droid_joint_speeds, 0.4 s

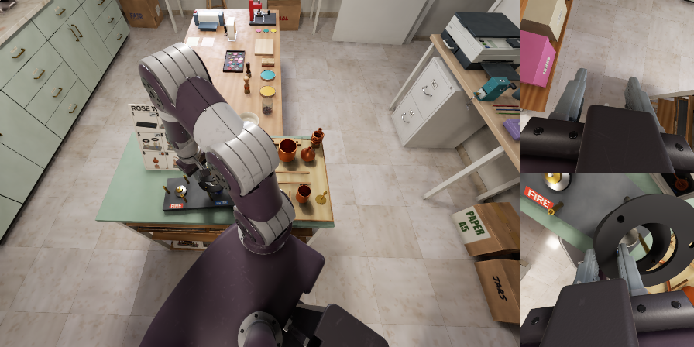R joints 11 19 36 104 -2 21 -4, 384 -256 188, -1 -1 -100, -9 -100 1, 28. L joints 35 3 48 126 0 -42 1, 355 393 244, 58 40 -71, 58 -82 1, 52. Torso joints 838. Base. Head -55 60. Camera -20 -55 877, 28 -41 -86, -82 -57 0

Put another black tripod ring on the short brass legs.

[-0.50, 0.46, -0.15, -0.53, 0.03, 0.21, 0.08, 1.00, 0.00, 0.00, 0.00, 0.00, 0.00, 0.00, 0.00, 0.45, 0.000, 0.000, 0.000, 0.000, 0.00, 0.00]
